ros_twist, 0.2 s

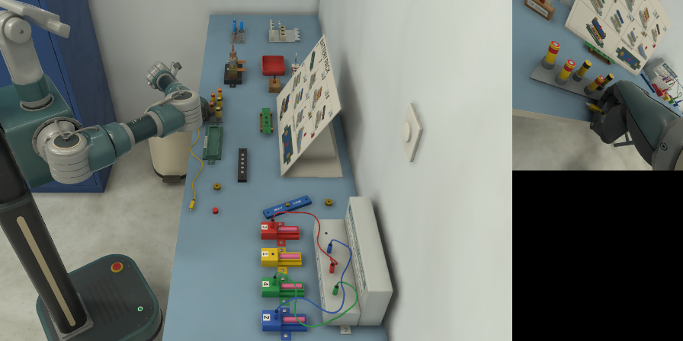R 553 108 -5, 10 -12 -99, 61 -77 16, 0, tips 19 38 105, 19 57 108, 6 44 67, -10 40 60, -21 40 53. Base. Camera -52 -1110 1040, 41 59 -69, 83 -56 1

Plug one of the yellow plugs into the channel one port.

twist: {linear: {x: 0.000, y: -0.001, z: -0.002}, angular: {x: 0.00, y: 0.00, z: 0.00}}
gripper: {position: 0.000}
thumb: {thumb_x: 0.000, thumb_y: 0.000, thumb_z: 0.000}
index: {index_x: 0.000, index_y: 0.000, index_z: 0.000}
middle: {middle_x: 0.000, middle_y: 0.000, middle_z: -0.012}
ring: {ring_x: 0.001, ring_y: 0.004, ring_z: -0.010}
little: {little_x: -0.002, little_y: 0.005, little_z: -0.011}
cmd_vel: {linear: {x: 0.000, y: 0.000}, angular: {z: 0.00}}
